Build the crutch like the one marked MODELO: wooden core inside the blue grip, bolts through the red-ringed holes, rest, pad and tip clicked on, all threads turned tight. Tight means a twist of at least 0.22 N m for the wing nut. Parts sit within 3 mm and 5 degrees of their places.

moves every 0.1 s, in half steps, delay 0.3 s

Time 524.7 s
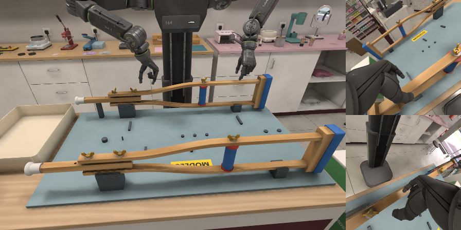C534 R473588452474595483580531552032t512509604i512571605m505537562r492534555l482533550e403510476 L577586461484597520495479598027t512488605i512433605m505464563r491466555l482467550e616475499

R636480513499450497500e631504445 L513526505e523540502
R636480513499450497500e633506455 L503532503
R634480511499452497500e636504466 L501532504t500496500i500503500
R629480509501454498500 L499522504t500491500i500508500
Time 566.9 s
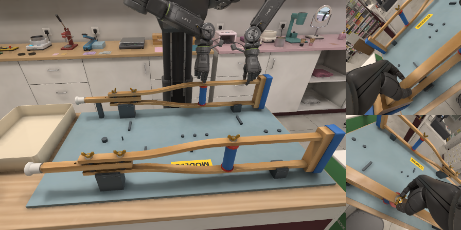C534 R535589458505595531486532406008t510525604i513554605m505536562r492534556l482533550e469505456 L586594462498598521492479597011t512478605i512444605m506462556r491465549l482466545e621484499

Rt507502501
R497498503500484500500t508500500i498502500
R499494502500440500500t508499500
R503490503500396500500t509499500i498503500
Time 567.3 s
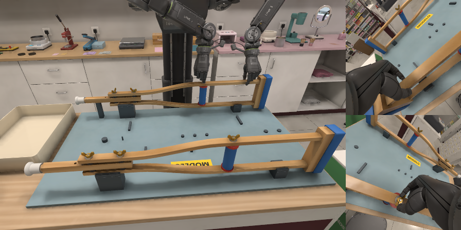C534 R535589458507595531480531407008t509524605i513553606m505536562r492534556l482533550e470504456 L586594462498598521492479597011t513478605i512445605m506462556r491465549l482466545e620484499

R503482503500366500500t508499500e458500493
R504478506500356500500t505503499i499499499e455496494
R504476506500354500500t500503500i500497500e461490496
R502480507499354497500t496502500e468488499
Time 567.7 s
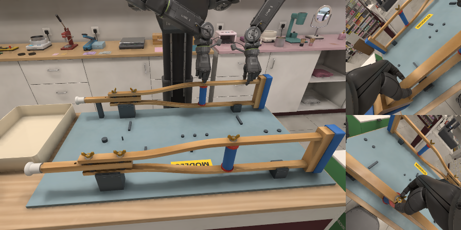C534 R535588458495595531516532406011t515523605i512556606m505536562r492534556l482533550e468503456 L586594462498598521492479598011t512477605i512444605m506462556r491465549l482466545e620484499

R502484507501354498500t495500500
R501492509501354498500
R499500508501356498500t498500500
R497508508501372498500
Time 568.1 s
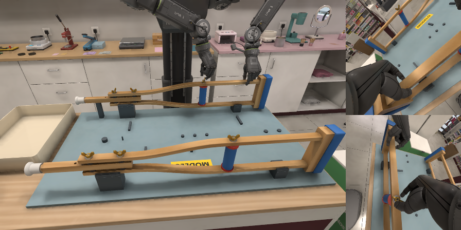C534 R535584458473595516581532450007t515526605i513554606m505536562r492534556l482533550e461501455 L586594462498598521492479598011t512477605i512444605m506462556r491465549l482466545e621484499

R496518505501416498500
R496522505501458498500
R499522504
R497518503498510499500e506502500
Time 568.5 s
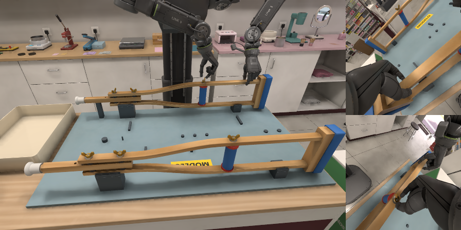C534 R535585459469595492592531523007t513525605i513553606m505536562r492534556l482533550e459506455 L586594462498598521492479597011t512477605i512444605m506462556r491465549l482466545e621484499

R498510499498544499500e508482501
R499504497500576500500e504470501
R499500497500596500500e494490500
R497498497500602500500
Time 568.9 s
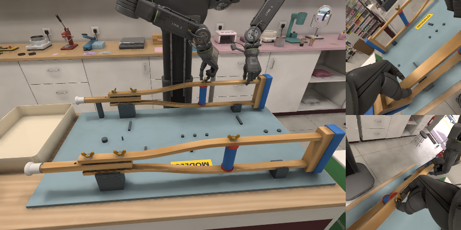C534 R536588459471595490590531530007t513526605i513553606m505536562r492534556l482533550e460510455 L586594462498598521492479597011t512477605i512444605m506462556r491465549l482466545e621484499

R497498497500604500500
R497498497498604499500
R496498499498604499500
R494498498498604499500
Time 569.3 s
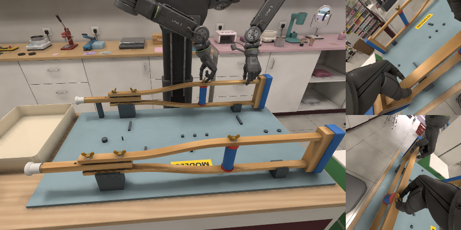C534 R535589458469595507593532479007t513526605i513553606m505536562r492534556l482533550e460507455 L586594462498598521492479598011t512477605i512444605m506462556r491465549l482466545e621484499

R494498500500606500500
R494500500500606500500e521516501
R494500500500604500500e529506502
R494500500498604499500e535492504
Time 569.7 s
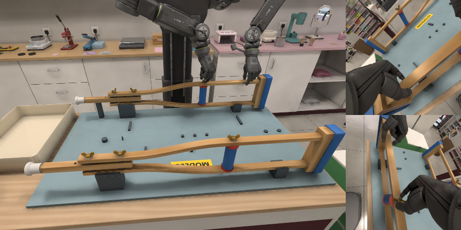C534 R535589458479595523564531430007t513526605i513553606m505536562r492534556l482533550e460508455 L586594462498598521492479598011t512477605i512444605m506462556r491465549l482466545e621484499

R493498502498604499500e542472507
R493498502498592499500e550462510
R495498502500560500500
Rt503501500
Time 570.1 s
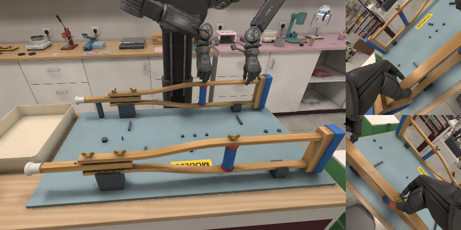C534 R535589458496595531512531406007t512525605i513553606m505536562r492534556l482533550e464509455 L586594462498598521492479598011t512477605i512444605m506462556r491465549l482466545e621484499

Rt505501500
Rt507501500i500499499
Rt507502500
R497498503500498500500t508501500i499500499
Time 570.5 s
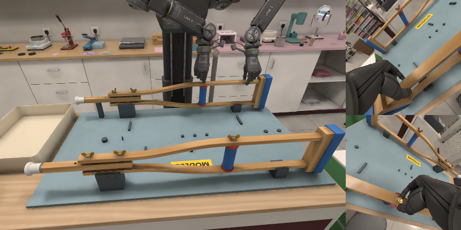C534 R535589458507595531480531407008t508525605i513553606m505536562r492534556l482533550e470504456 L586594462498598521492479597011t513477605i512444605m506462556r491465549l482466545e621484499

R499496502500462500500t509499499i499502499
R501492503500416500500i498503500e477482498 Lt499491498i501509498m500500499
R503484503500378500500t509499500e462496495
R505478504500362500500t505501500
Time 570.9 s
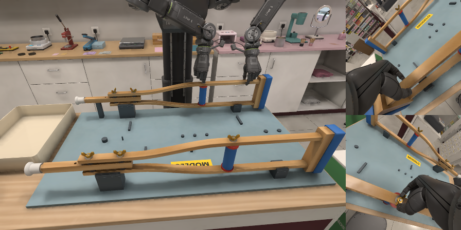C534 R535589458506595531481531407008t509525604i514554605m505536562r492534556l482533550e470504456 L586594462498598521492479598011t513477605i512444605m506462556r491465549l482466545e621484499

R505476504500356500500t498501500i500499500 Lt500492498i501508498
R502476505498354499500t496502500i501497500m500500499r500500499l500500499 Lt500494499i501507499m499501501
R502482507501354498500t496499500i500499500m499500500r500500499l501500500 Lt500495499i501506499r500500501l500500501
R501488509501356498500t498501500i500499500m499500500e484506498 Li501505499m500501502l500500502
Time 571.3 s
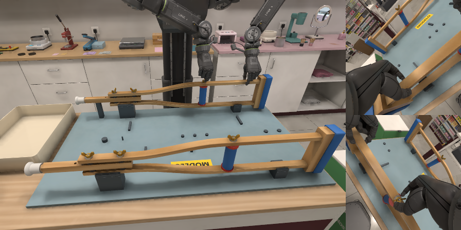C534 R535586458485595528544532416010t517524604i512556605m505536562r492534556l482533550e465503455 L586594462498598521492479598011t512477605i512444606m506462555r491465549l482466545e621484499

R499498508501356498500t499502500i500498500m500500499r500500499l500500499e492524497 Lt500495499i501504499m500500503r500501502
R499504508501358498500t500501500i500499500m501500500r500500501l500499500e499534497 Lt500496499r500501502l501500502
R497514508501392498500t500501500i500497500r500501500l500500499 Lm500500502r500501502
R498520506501438498500t500499500i500499500m500500501r500500501l500500501 Li500504499m500500502
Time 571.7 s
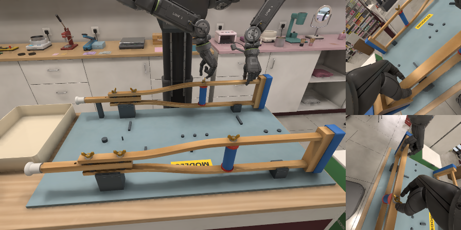C534 R535584459469595507592532478008t513524604i513554605m505536562r492534555l482533550e460502455 L586594462498598521492479598011t512478605i513444606m505464556r491465550l482466546e621484499

R497522503t500501500i500497499l500501500 Lt500495499i500505499r500500501l500501501
R497520501t500500501i500501500l500500501 Lt501493499i501507499
R497514501498526499500 Lt501491498i501508498m500500499r500499499l500500499
R496508499498560499500 Lt500492498i501507498m500500498r500499498
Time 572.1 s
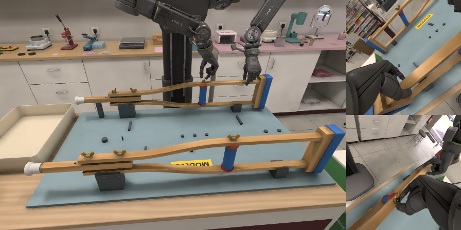C534 R536586459471595490590531531006t513525604i513552605m505536562r492534555l482533550e460507455 L586594462498598521492479597012t512478605i513444606m505464559r491466553l482466547e621484499

R496502499500588500500 Lt500494499i501506499
R497498497500600500500e494494500 Lt500495499i501505499
R497498497500604500500
R497498497498604499500 Li500505499m500500501r500500501
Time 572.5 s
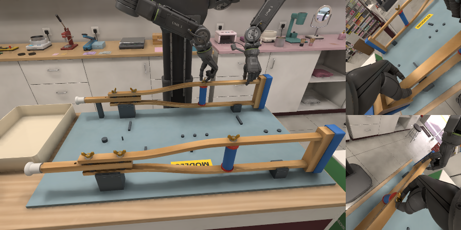C534 R536589458469595495594531514007t513525605i513553605m505536562r492534556l482533550e460508455 L586594462498598521492479597011t512478605i513444606m505464558r491465551l482467547e621484499

R496498499498604499500 Lt500496499i500504499l501500501
R496498499498604499500
R496498499501604498500 Lm500500501r500501501
R494500498501604498500 Lr500501501l500500501
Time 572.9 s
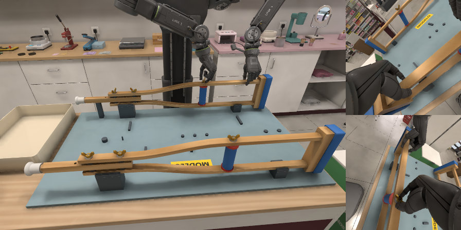C534 R535589458471595514585532458007t513525605i513553605m505536562r492534556l482533550e459507455 L586594462498598521492479597011t512478605i512444606m505464558r491465552l482467547e621484499

R494500500500604500500e523506502 Lt501494499i501506499
R491500501500604500500e531496503 Lt500493499i501507499
R493498502497604501500e545482506 Lm500500499r500499499l500500499
R493498502497602501500e552466508 Li501506499
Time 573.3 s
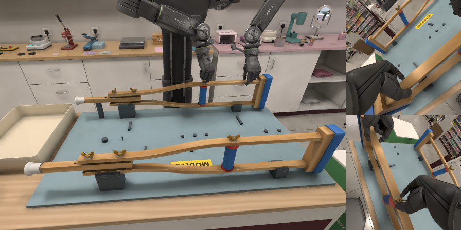C534 R535589458485595528546532417007t513525605i513553605m505536562r492534556l482533550e461510455 L586594462498598521492479597011t512478605i512444606m506464559r492466553l482467548e621484499

R495498502497576501500e543460509 Lt501495499i501505499
R495498502500544500500t501501499
Rt503501499 Lt500496499m500500501
Rt505502499 Lr500501501l500500501
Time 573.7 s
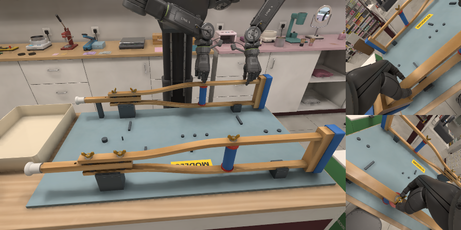C534 R535589458503595531491531405008t511525605i513553605m505536562r492534556l482533550e467507455 L586594462498598521492479597010t512477605i513445606m506464558r492465552l482467547e621484499

Rt506502500i499499500 Li500504499
Lt500495499i500504499m500500501
Rt507502500 Lr500500501
R499496502500482500500t508500500i498502500
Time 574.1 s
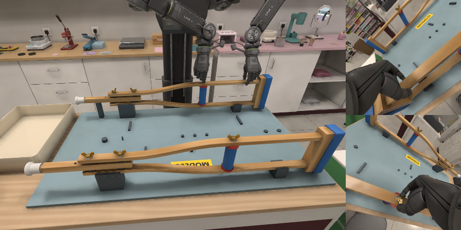C534 R535589458507595531479531407008t509524604i514553605m505536562r492534556l482533550e470504456 L586594462498598521492479598011t512478605i513444606m506464559r492466553l482467548e620484499

R501494503500440500500t509500500i498503500e488490498 Lm500500501
R503488503500396500500t509499500i498503500e468494495 Li500504499l501500501
R503482503500368500500e451496493 Lt500496499
R505478504500358500500t501503499i500497499e455498494
R502476505501354498500t497504499i501495499m500500499r500500499l500500498e463492497
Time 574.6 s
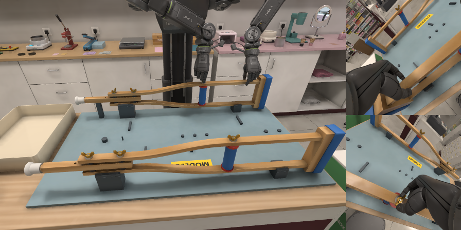C534 R535589458503595531490531406009t511524604i513554605m505536562r492534556l482533550e470504456 L586594462498598521492479597011t512478605i513444606m506464560r492466554l482467548e620484499

R502478507501354498500t496504499m500500498r500500498e473488499
R502486507501354498500t497498500i500501500m500500501r500500501l501500500
R501492509501354498500t499500500i500499500m500501500r500501500l501500500
R499502508501356498500t499498501i499501501m500500501r500500501l500500501
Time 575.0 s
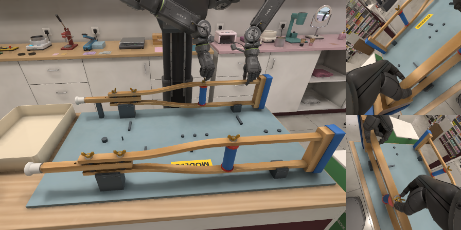C534 R535585458479595524560532427007t515525604i513553605m505536562r492534555l482533550e463502455 L586594462498598521492479597012t512478605i512444606m506464560r492466554l482467549e621484499

R497508508501372498500t500501500i500499500
R497518508501416498500t500502500i500498499m500500499r500500499l500500499
R498522506501458498500t500501500i500501500m500500501r500500501l500500501
R499522504m500500501r500500501
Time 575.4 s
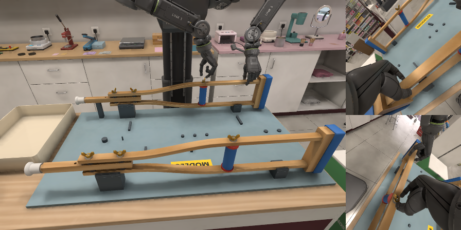C534 R535584459468595501595532498007t513525604i513552605m505537562r492534555l482533549e460503455 L586594462498598521492479598011t512478605i512444606m506464560r492466554l482467549e621484499

R497518501498510499500i500502501m500500501r500500501l500500501
R498510499498544499500e502484501
R496504499498576499500t500499500
R497500497500596500500e496482501
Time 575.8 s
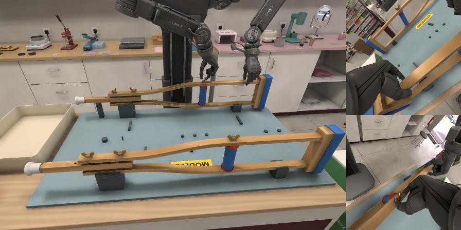C534 R536587459471595490589531533006t513526604i513553605m505537562r492534556l482533550e460510455 L586594462498598521492479598012t512478605i512444606m506464560r492466554l482467549e621484499

R496498499500602500500e492506499
R497498497500604500500
R497498497500604500500 Lt501495499
R495500496500604500500e506506500 Li501505499
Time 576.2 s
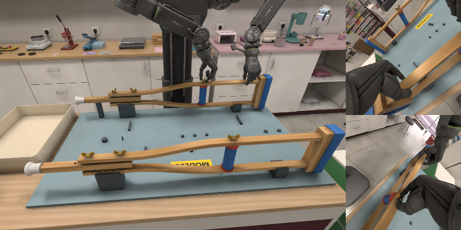C534 R535589458469595500595531500007t513526604i513553606m505537563r492534556l482533550e460507455 L586594462498598521492479598012t512478605i512444606m506464560r492466554l482467549e621484499

R496500499498604499500 Ll500500499
R494498500498604499500 Lt501494499
R494498500498604499500e521508501 Li501506499m500499499r500500499
R494498500500604500500e531498503 Lt501493499
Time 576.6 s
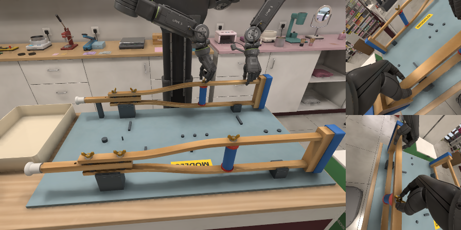C534 R535589458474595518578532446007t513525604i513553606m505537563r492534556l482533550e459509455 L586594462498598521492479597011t512478605i512444606m506464560r492466554l482467549e621484499

R494500500500604500500e535490504 Lt500494499l500500499
R493500502500604500500e549476507
R492500504498592499500e550462510 Lt500495499i500505499
R495496502498560499500
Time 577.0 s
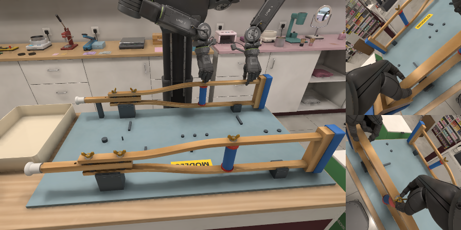C534 R535589458489595529533531411007t513525604i513553606m505537563r492534556l482533550e463510455 L586594462498598521492479597011t512478605i513444606m506463560r492466553l482467548e621484499

Rt502501500 Lt501495499l500500501
Rt504502501 Li501504499m500500501
Rt505502501i499499499 Lt500496499r500500501
Rt506502500
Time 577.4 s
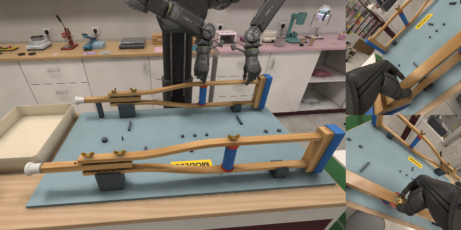C534 R535589458506595530483531406008t509524604i514554606m505537563r492534556l482533550e470505456 L586594462498598521492479597012t512478605i512444606m506463559r492466553l482467547e621484499

R497498503500498500500t507502500i498500499 Li500504499
R499496502500464500500t507500500i498502500
R501492503500418500500t508499500 Lt500494499i500505499
R503484503500378500500t508499500i498502500e462498495 Lt501493499i501506499
R505478504500360500500t505502500i500499500 Li501507499m500500499r500500499l500500499
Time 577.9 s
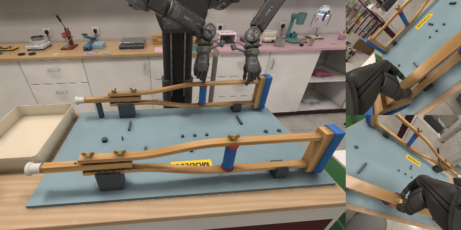C534 R535589458507595530480531407008t509524605i513554605m505537563r492534556l482533550e470504456 L586594462498598521492479597012t513478605i513444606m506463560r492466554l482467548e621484499

R505476504500356500500t499505499i500496499m500500499r500500499l500500499 Li501506499
R502476505500356500500t497505499i501496499m500500498r500500498l500500498 Lt500494499
R502482507500356500500t497500500i500499500m499500500r500500499l501500500 Lt500495499i500505499
R499490508501356498500t498501500i500499500m499500500e484506498
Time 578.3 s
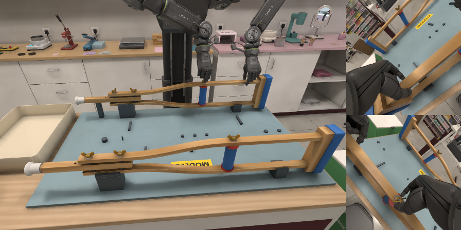C534 R535587458488595529534531412010t516524605i512556605m505537563r492534556l482533550e465503455 L586594462498598521492479598011t512478605i513444606m506463560r492466554l482467548e621484499

R499498508501354498500m500500499r500500499l500500499e492524497 Lt501495499
R499504508501358498500t500499500i500501500m500500501r500500501l499500500e497538497 Li501504499m499500501l501500501
R498514506499392497500t500498500e499542497 Lr500500501
R498522506501438498500m500500501l500500501e507534498 Lt501496499
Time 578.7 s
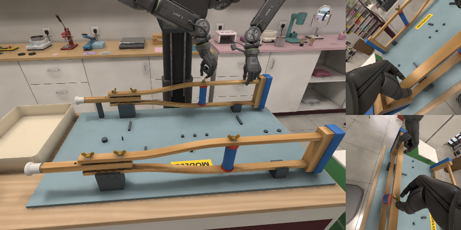C534 R535584459470595511589532467005t513527604i513553605m505537562r492534555l483533550e460502455 L586594462498598521492479598012t512478605i512444606m506463559r492466553l482467547e621484499

R497524503e504524499
R497520503500496500500
R497514501498528499500
R496506499498560499500
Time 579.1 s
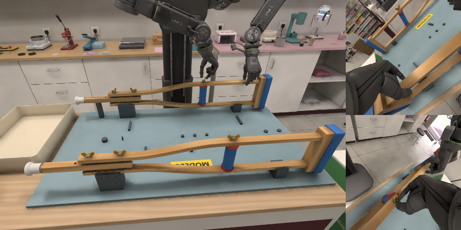C534 R536586459470595490590531530007t513526604i513553605m505537563r492534555l482533550e460508455 L586594462498598521492479597012t513478605i513444606m505463560r492466554l482467548e621484499

R497500497500588500500 Lm500500501
R497498497500600500500e494494500
R497498497500604500500
R496498499498604499500
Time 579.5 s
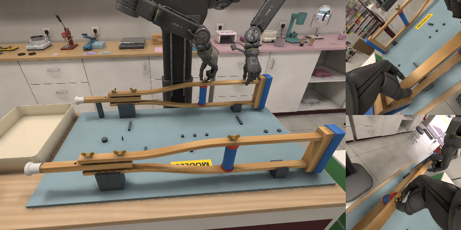C534 R536589459469595493593531519007t513526604i513553605m505537562r492534556l482533550e460508455 L586594462498598521492479597012t513478605i513444606m505463560r492466554l482467548e621484499

R496498499498604499500
R496498499498604499500
R496498499500604500500
R494500498500604500500
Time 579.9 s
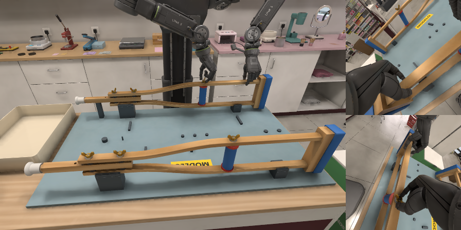C534 R535589458471595512588532464007t513526604i513553605m505537562r492534556l482533550e459507455 L586594462498598521492479597012t513478605i513444606m505463561r492466554l482467548e621484499

R494500500500602500500e523506502
R492500499498602499500e533498503
R493498502498602499500e543484505
R493498502498602499500e548462509
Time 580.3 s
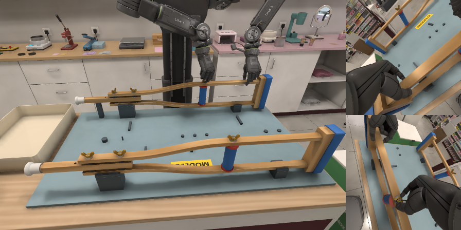C534 R535589458482595527551532420007t513526604i513553605m505537562r492534556l482533550e461510455 L586594462498598521492479597012t513478605i513444606m505463561r492466554l482467548e621484499

R495498502498576499500e542460509
R495500502500544500500
Lt500495499
Rt505502500i499499500 Lt500494499i500505499
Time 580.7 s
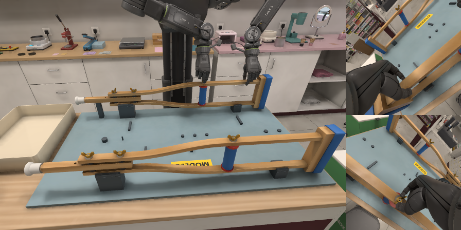C534 R535589458501595531497531405008t512525604i513554605m505537562r492534556l482533550e467507455 L586594462498598521492479597012t513478605i513444606m505463561r492466554l482467548e621484499

Lm500500499
R497498503t506502501
R499496504500482500500t507500500i498502500 Lt500495499
R501494503500440500500t508499500e490490498
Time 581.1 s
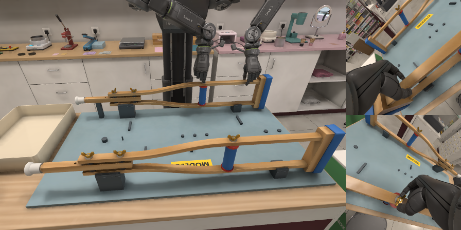C534 R535589458507595531480531407008t509524604i514554605m505537562r492534556l482533550e470504456 L586594462498598521492479597012t513478605i513444606m505463561r492466554l482467548e621484499

R503490503500396500500t508499500i498502500e470494495 Li500504499
R505482504500368500500t508499500e453496494
R504478506500358500500t501502500i500499500e451494495
R502474505498356499500t497504499i500497499m500500499r500500499l500500499e463490497 Lt500496499
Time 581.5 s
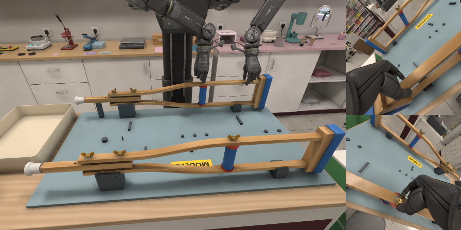C534 R535588458503595531490531406009t510524604i513555605m505537562r492534556l482533550e469504456 L586594462498598521492479597012t513478605i513444606m505463560r492466554l482467548e621484499

R502478507499356497500m500500498r500500498l501500498e467488498 Lm500500501
R502484507501356498500t498500500i500499500m500500501r499500500l501500500e477498498
R501494509501356498500t499501500i500499500m500500499r500500499 Lt501495499
R499502508500356500500l500500499 Lt501493499i501506499m500500499
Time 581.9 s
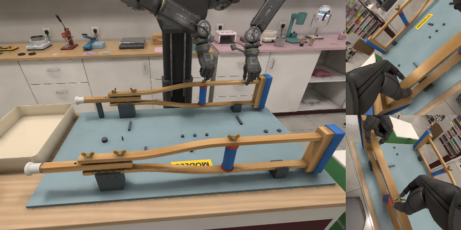C534 R535585458479595524560532427008t515525604i513554605m505537562r492534555l482533550e463502455 L586594462498598521492479597012t512478605i512444606m505463560r492466554l482467548e621484499

R497510508501372498500m500500498r500500498 Lt501491498i501508498m500500498r500500499l500500499
R496518505501416498500t499500500i500501500m500500501r500500501l500500501 Lm500500497r500500498l500500498
R497522503501458498500t500499501i500501501 Lt501493499i501507499
R497522503 Li501506499r500499498
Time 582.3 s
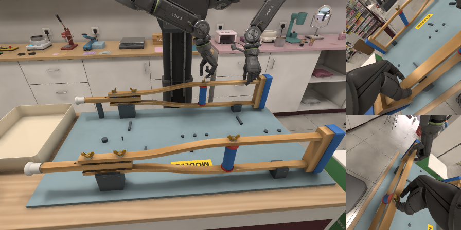C534 R535584459468595501595532496006t513526604i513552605m505537561r492534554l482533549e460503455 L586594462498598521492479597012t512478605i512444606m505463561r492466554l482467548e621484499

R499518504500510500500t500499500m500500501 Lt501494499i501505499r500499500
R500510500498544499500e508486501 Lt500495499m500500501l500500501
R499504497500576500500 Lr500500501
R497500497500594500500e496482501 Li500504499
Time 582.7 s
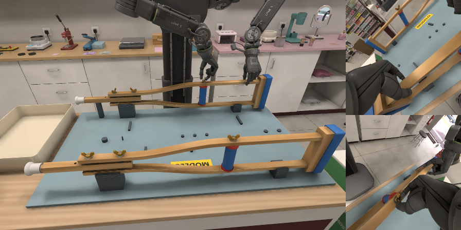C534 R535587459471595490590531532007t513526605i513553606m505537562r492534555l482533550e460509455 L586594462498598521492479598011t513478605i513444606m505463558r492466552l482467547e621484499

R496498499500602500500e492504499 Lm500500501r500500501l500500501
R495498496498604499500
R495498496498604499500 Lt500496499m500500501r500500501
R495500496498604499500 Lm500500501
